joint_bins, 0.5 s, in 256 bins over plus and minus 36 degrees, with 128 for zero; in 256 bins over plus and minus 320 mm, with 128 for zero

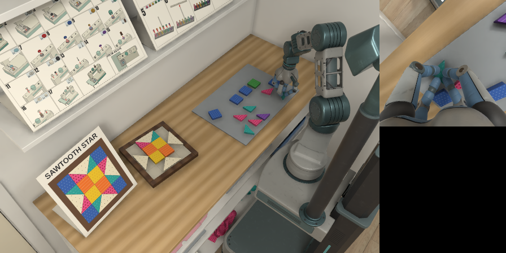R joints 80 -41 27 114 0 39 -46, 368 -387 36, 0 0 -100, 99 13 0, 15, tips 0 -22 157, 12 0 157, 0 12 157, -20 0 157. Torso joints 530. Base. Camera -102 852 1229, 43 -49 -76, -76 -65 -1

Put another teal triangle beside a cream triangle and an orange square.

125 109 108 138 129 138 136 1 128 128 128 128 128 128 128 128 128 128 128 128 128 128 128 128
